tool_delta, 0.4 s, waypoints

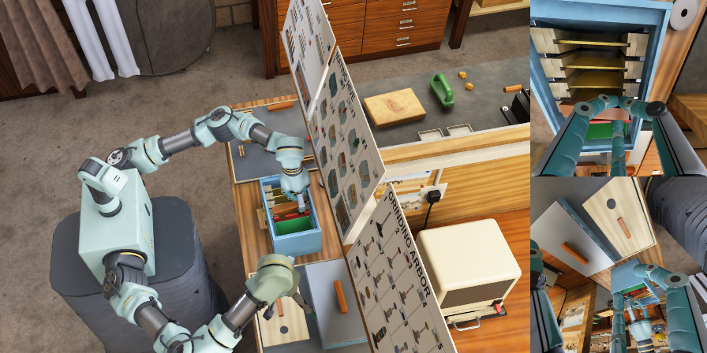R -31 1298 618, 8 93 36, -63 -23 74, 101, tips 0 -109 130, 29 16 146, -29 17 147. L 14 1394 948, 9 100 -5, 73 -3 69, 16, tips 0 8 146, 7 -4 147, -27 -17 147. Base. Camera 1527, -5 80 60, 100 7 0

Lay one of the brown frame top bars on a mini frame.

R500500500500501500499t500500500i500500500m500500500 L500500500501499501520t500510498i507496500m489494500 B500500500
